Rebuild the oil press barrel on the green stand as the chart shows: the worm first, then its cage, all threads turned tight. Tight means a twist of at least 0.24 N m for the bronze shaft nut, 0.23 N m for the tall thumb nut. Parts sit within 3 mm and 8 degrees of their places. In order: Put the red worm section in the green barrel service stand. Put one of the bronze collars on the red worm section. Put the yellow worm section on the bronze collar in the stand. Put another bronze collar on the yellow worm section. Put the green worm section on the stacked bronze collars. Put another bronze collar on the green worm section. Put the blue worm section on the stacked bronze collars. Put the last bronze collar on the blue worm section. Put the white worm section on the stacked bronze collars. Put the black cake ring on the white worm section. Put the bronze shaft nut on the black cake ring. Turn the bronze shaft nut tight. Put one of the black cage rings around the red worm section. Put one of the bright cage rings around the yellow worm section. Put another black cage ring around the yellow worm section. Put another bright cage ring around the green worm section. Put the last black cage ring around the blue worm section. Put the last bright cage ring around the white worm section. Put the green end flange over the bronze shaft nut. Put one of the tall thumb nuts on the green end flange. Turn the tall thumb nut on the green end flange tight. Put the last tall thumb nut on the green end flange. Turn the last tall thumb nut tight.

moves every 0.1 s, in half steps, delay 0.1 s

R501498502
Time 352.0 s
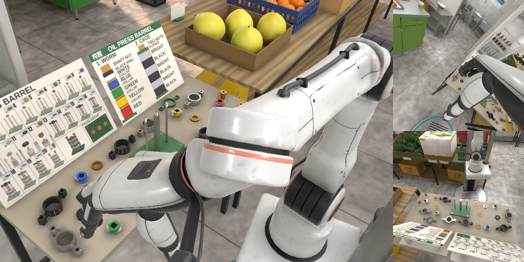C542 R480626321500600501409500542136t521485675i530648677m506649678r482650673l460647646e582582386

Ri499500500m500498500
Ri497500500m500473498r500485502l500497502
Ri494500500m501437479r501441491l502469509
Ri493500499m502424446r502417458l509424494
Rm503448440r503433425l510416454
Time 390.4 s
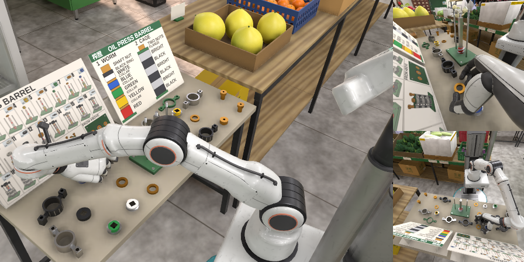C542 R425739465495581559600499510028t523532654i524601656m509562605r486557594l470555585e490651404

R506516499
R503512501
hold
hold
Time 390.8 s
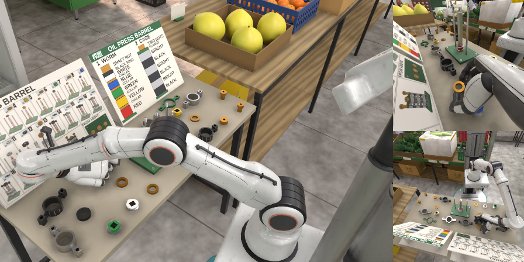C542 R425742464495581558600499510028t524532654i524601656m509562605r486557594l470555585e489651404

Rt500505501i499498501
Rt501507501i500496501
hold
Rt500504500i500495501
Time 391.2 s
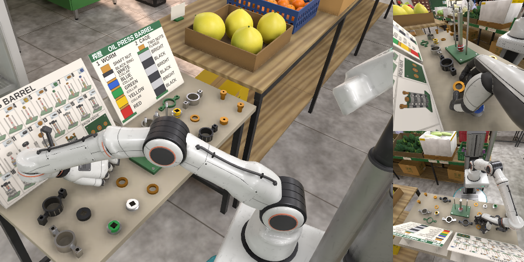C542 R425742464495581558600499510021t525538655i524597656m509562605r486557594l470555585e489651404

R503504501i500495501
hold
Rt499499499i500498499
Rt500506497i501493497m500500497r500501497l500500497
Rt500512495i502487494m500499495r500500496l501500496
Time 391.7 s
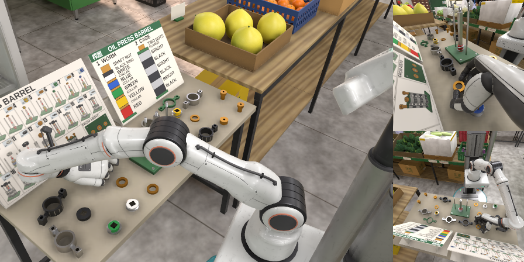C542 R425742464495581558600499510017t525539654i524593656m509562604r486557593l470556584e489651404

Rt501514495i503486494r500500496
Rt501516495i503485495m500500495r500500496l501501496
Rm500500495r500500496
Ri502485494m500500496r500500496l500501497
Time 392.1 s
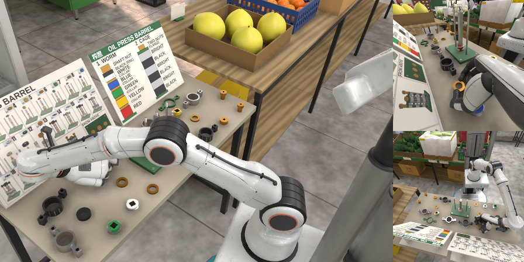C542 R425742464494581558599500510016t525540654i525592656m509562597r486557588l471557579e489651404

Rm500500496r500501496l500501497
Rm500500496r500501496l500501497
R503496501m500500496r499501496l500501497
R503486501m500501497r499501496l500501497
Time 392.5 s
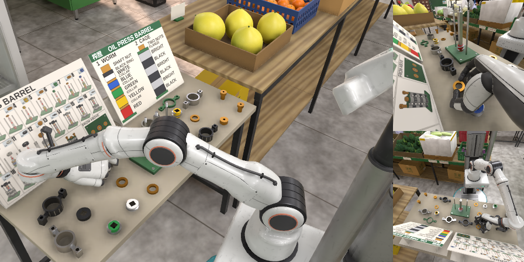C542 R425742464494581558599500510016t525540655i525592656m509561592r486558583l470558575e489651404

R503474501t500514494i502487494m500501497
R503466501t500510496i501491497m500502498r500502498l500501498
R505456502500502500500t500507497i501494498m500502498r500502498
R511444504500504500500
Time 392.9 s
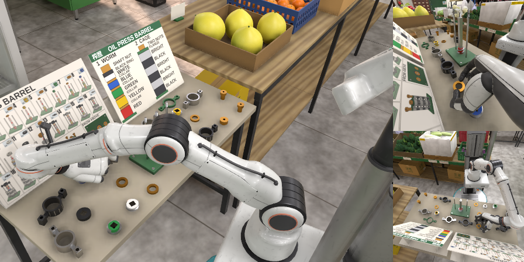C542 R425737464495581558600499510017t525540655i524592656m509563589r486559580l469559572e491649404

R519428509500508500500t500508497i501493497r499502499
R529416511500510500500
R537408514500512500500t500509496i501491496
R543406516500514500500t501511496i502489496
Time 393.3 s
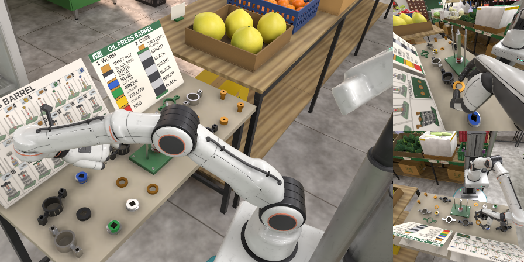C542 R431718466498581558600500504017t525540655i524592656m509564589r485561579l469559572e497640404

R545404516502514499500t501513495i502488495
R546406518502514499500t501514494i502486494
R551410520501514497500t502516493i503485493
R557416522501514497500
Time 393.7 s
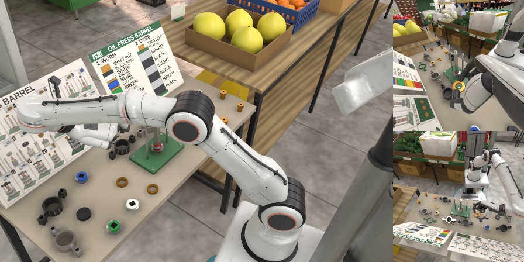C542 R441698470503581558600500495017t525540655i524592656m509564588r485561579l469559572e505631406

R569430525502514499500t501517493i503484493
R583446532502514499500
R594468536501514497500
R598486536501514497500
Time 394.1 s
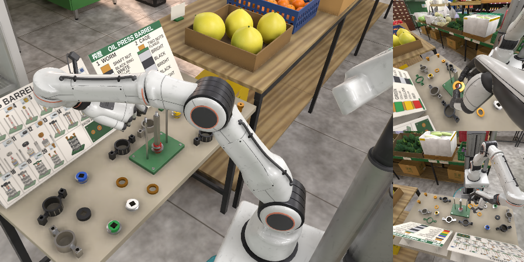C542 R458686476508581558599501486017t525540655i525592656m509564588r485561579l469559572e517621407

R590500533501514497500
R576504526501512497500
R558504520
R544502515
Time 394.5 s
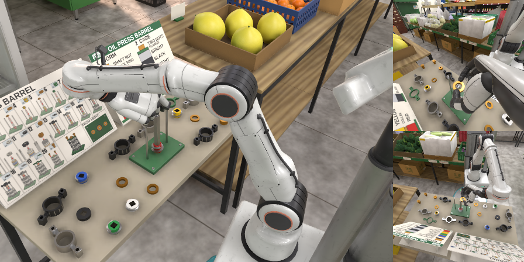C542 R474686481512581557598500479017t525540655i525592656m509564588r485561579l469559572e526616408

R527500510
R515500504
hold
Rt501513495i502487495
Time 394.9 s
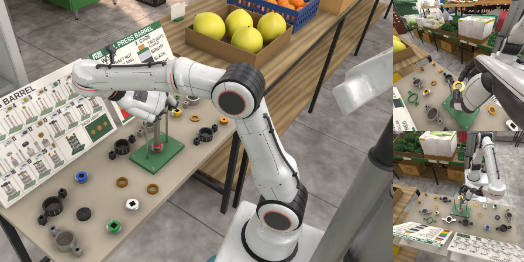C542 R477687482513581557598500479017t525540655i525592656m509564588r485561579l469559572e528615408

Rt500509497i501492497
Rt500508497
R502500499
R502510499497500503500
R502518499496500506500
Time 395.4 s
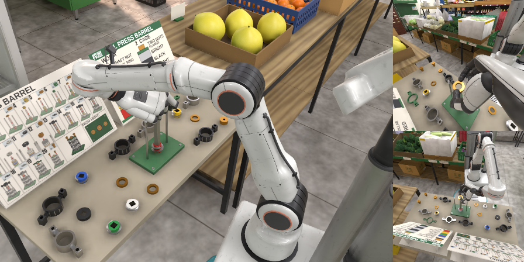C542 R477687482513581557598500479017t525540655i524592656m509564588r485561579l469559572e528615408

R503516501498500505500t500509497
R502512499t501511496i502490496
R504510498t501513495i502488495
R502512499t500508497i501492497
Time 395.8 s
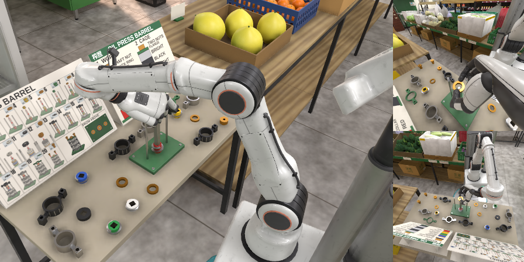C542 R477691482511582556598502478017t525540655i524592656m509564588r485561579l469559572e528615408

R502514499
R502516499498500501500
R502514499
R504512498
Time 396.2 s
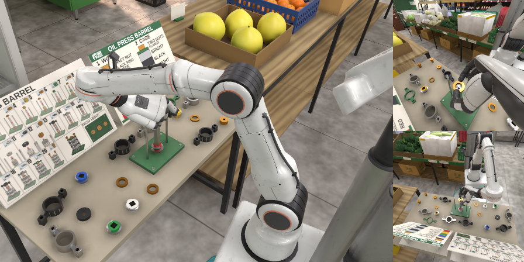C542 R477695482510582556598502478017t525540655i524592656m509564588r485561579l469559572e528615409

R504514498
R503514501
hold
R502500499
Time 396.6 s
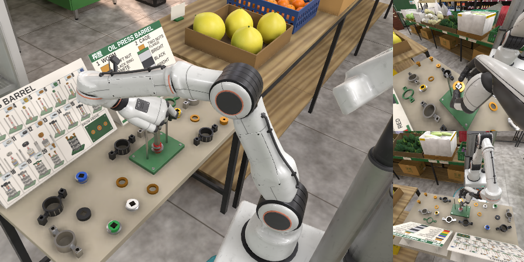C542 R477698482510582556598502478017t525540655i524592656m509564588r485561579l469559572e527616409

hold
hold
R502514499
R503534501
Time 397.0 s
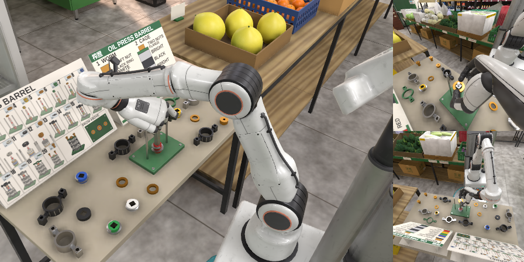C542 R477698482510583556598503478017t525540655i524592656m509564588r485561579l469559572e527615409

R503552501t500509497
R504562498t501511496i502490496
R504574498t501513495i502488495
R502576499t501514495i502487495
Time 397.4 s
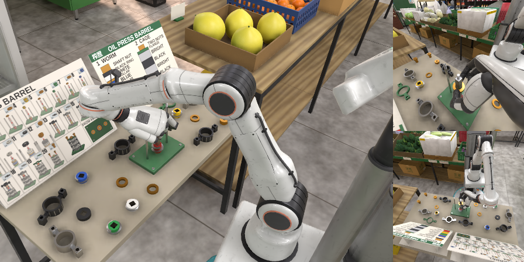C542 R477712482511582556598502478017t525540655i524592656m509564588r485561579l469559572e523618411

R505570497t501516494i503485494
R507562501t500517493i503483492
R506542499t501517493
R506532499
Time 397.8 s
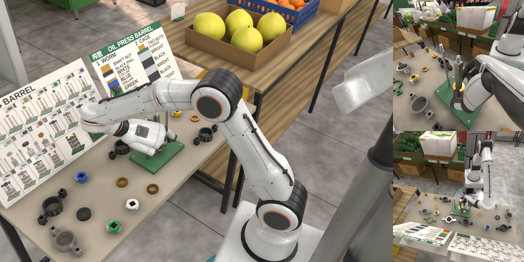C542 R477725482513582555597500477017t525540655i524592657m509564588r485561579l469559572e517623414

R506522499
R506516499
R506508499
hold
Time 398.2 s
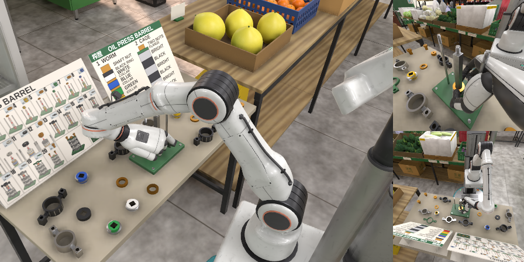C542 R477729482513583555597500477017t525540655i524592657m509564588r485561579l469559572e516624414

hold
Rt500509497i501491497
Rt499500500i500499500
Rt500499500i500501500
Rt500498500i500502500
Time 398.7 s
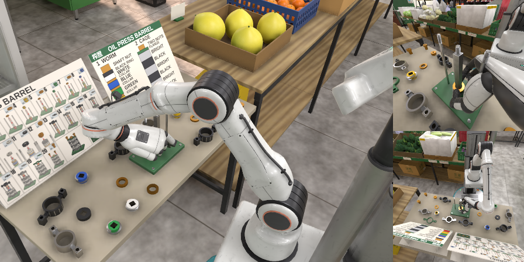C542 R477729482513583555597500477017t525540655i524592657m509564588r485561579l469559572e516624414

Rt500497500i500503500
Rt499497500i499503500
Rt498491502i499508500m500498506r500498505l501498505
Rt496490505i498510503m500497510l500498504
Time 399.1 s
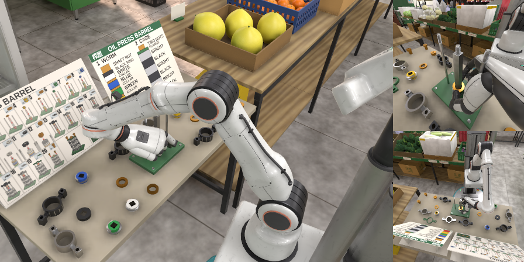C542 R477729482513583555597500477025t525534656i524597657m509563590r485561580l469559573e516624414

Rt496491504m500497511r500497509l501497508
Ri500502501m500500509r500499506l501499504
R505488502t498499501i500499500m500501506r500500505
R505464502t499501500m500501504r500500503l500500502
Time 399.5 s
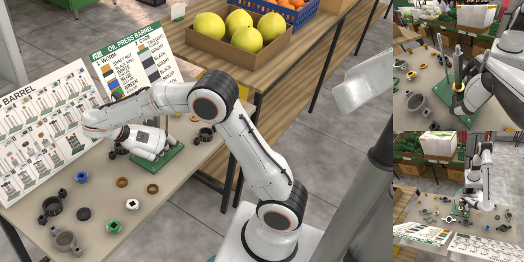C542 R477729482513583555597500477036t521525660i523604659m509562603r486558589l469556580e516624414

R504436500t500502500i500499500r500500503
R504412500t501502499r500500503l500500502
R504398500t501502499r500499502l501500502
R506390499t502502499r500499502l501500502
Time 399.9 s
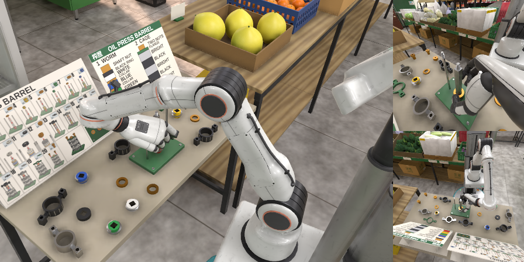C542 R477713482512582555597500478033t521528659i523603659m509562605r486558593l469556582e522619411

R505386502l501500502
R502386504t501502499
R498402523501502502500
R495420555502506499500
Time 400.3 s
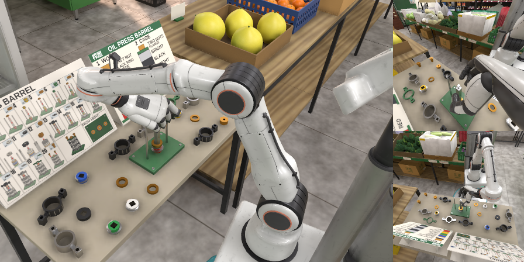C542 R477690484510583555598503478031t522530658i523603659m509562605r486557594l470556584e529615409

R496442586504510498500
R494460600504510498500
R497476607504510498500
R501492607504512498500
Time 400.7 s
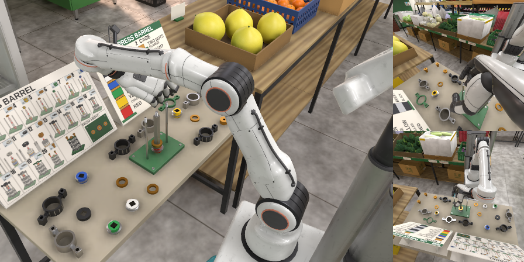C542 R476681503515583554596501471031t522530658i523603659m509562605r486557594l470556584e521622420

R508514602504510500500
R518540591504510500500
R526562576504510500500
R532578560502510499500
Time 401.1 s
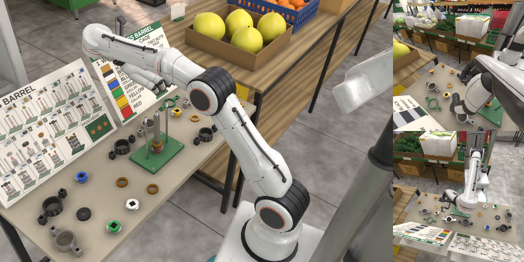C542 R480689523521582553593501462031t522530658i523603659m509562605r486557594l470556584e515634433

R533584547502508499500
R535590541503508501500
R535592537503510501500
R535594537502510499500
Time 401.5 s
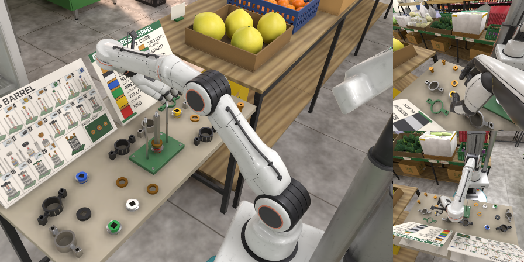C542 R488709532526581552589500455031t522530658i523603659m509562605r486557594l470556584e514641440

R530588530500508500500
R522580523500508500500
R516564515
R508550507501502502500
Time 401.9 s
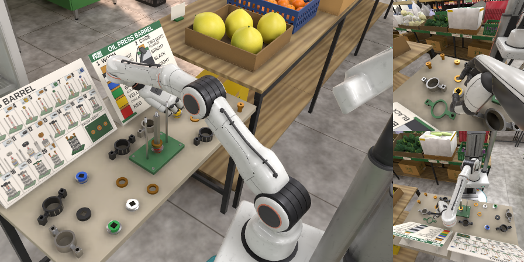C542 R493727538530581551587499450031t522530658i523603659m509562605r486557594l470556584e512650447

R504528500
R501512497
R502502499
R502500499
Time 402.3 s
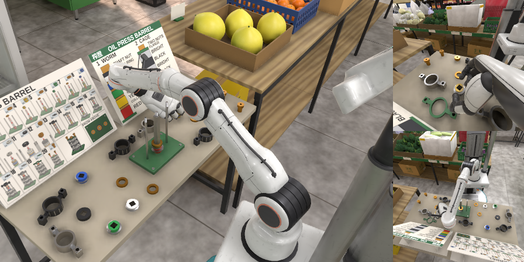C542 R493732538529581551586500450031t522530658i523603659m509562605r486557594l470556584e512651447

hold
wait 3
R501498497
R498498496
hold
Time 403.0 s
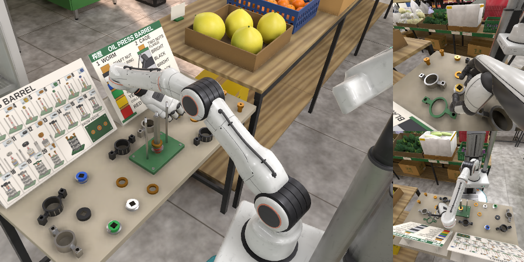C542 R493732538529581551586500450031t522530658i523603659m509562605r486557594l470556584e512651447

R501498497
hold
hold
R505510496500498500500
R510522493499496498500
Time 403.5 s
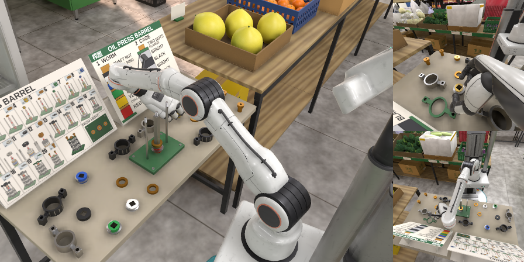C542 R493732538529581551587500450031t522530658i523603659m509562605r486557594l470556584e512651447

R508528494499494498500
R505526496
R503520497
R501516497500498500500
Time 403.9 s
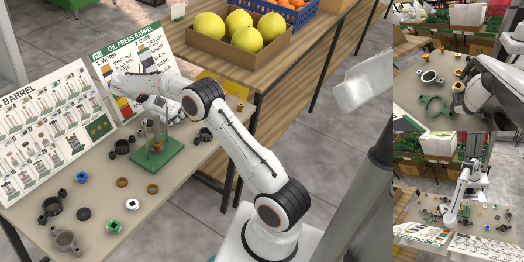C542 R494738537528581551588499453031t522530658i523603659m509562605r486557594l470556584e512651447

hold
hold
R502498499
hold
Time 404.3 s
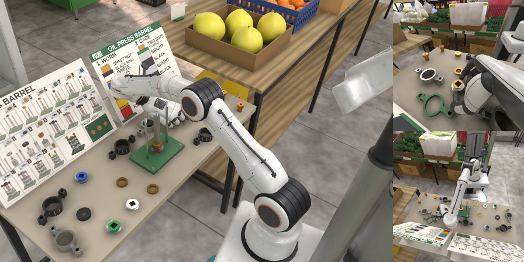C542 R494740537528581552588499453031t522530658i523603659m509562605r486557594l470556584e511651447

Rt501502497i501497497
Rt501505497i501495497
hold
Ri501495500
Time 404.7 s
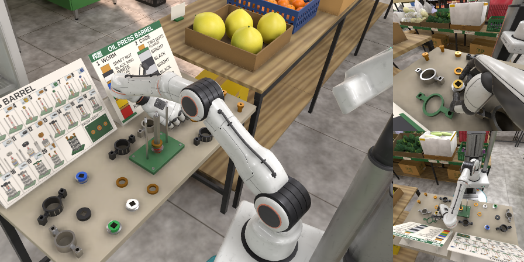C542 R494740537528581552588499453025t523534655i524598656m509562605r486557594l470556584e511651447

Ri501495500
Rt500497502i500499500
Rt500504500i500496498m500500498r500500498l500500499
Rt501511497i502490495m500499495r500500496l500500496
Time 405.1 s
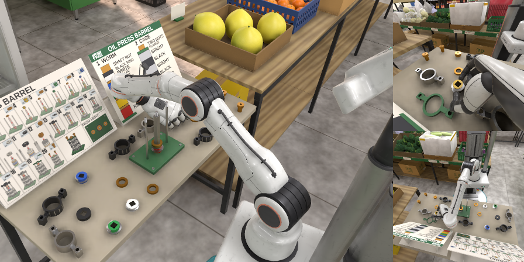C542 R494740537528581552588499453025t523533656i524596657m509562605r486557594l470556584e511651447

Rt501516495i502485493r500500496l501501496
Ri502487495m500500495r500500496l501501496
R501494497t502516494i503484495m500500495r500500496l501501497
R501480497m500500496r500501496l501501497
